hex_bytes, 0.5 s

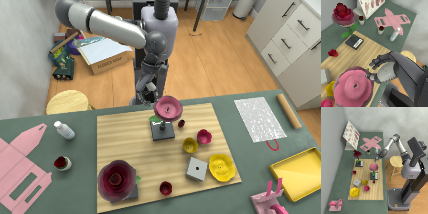R 21 508 313, 50 78 -37, -87 45 -20, 18, tips 13 24 104, 20 55 105, 5 54 105, -8 34 55. Base. Camera 1713, 9 86 49, 99 -10 0

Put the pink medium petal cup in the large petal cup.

9174C28B57CD6734D53A57FE6C67FE7FE9457FF8019497FB800800800800800800
